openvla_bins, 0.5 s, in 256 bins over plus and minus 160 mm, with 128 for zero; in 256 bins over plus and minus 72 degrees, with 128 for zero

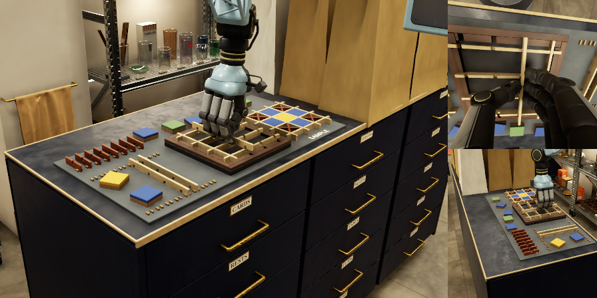R 5 -44 1290, -9 93 36, -67 21 -71, 0, tips 0 -13 175, 30 11 177, 0 11 178, -30 10 177. Base. Camera 574, 2 -91 -42

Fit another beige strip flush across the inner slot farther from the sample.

128 135 131 128 128 128 0 128 128 128 128 128 128 128 128 128 128 128 128 128 128 128
